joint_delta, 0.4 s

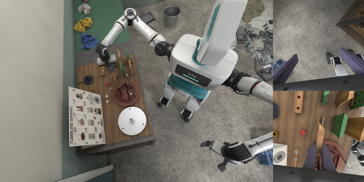R joints 46 113 -50 107 -76 84 -46, 280 -558 209, -1 0 -100, -71 71 0, 13. L joints -34 132 32 107 120 -72 36, 428 311 240, 0 0 -100, 0 -100 0, 128. Torso joints 390. Base. Camera 625 12 1163, -29 -29 -91, -54 83 -10

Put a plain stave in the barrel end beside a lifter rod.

R459312661500408628657487 L500500500500500500499500 B500500500
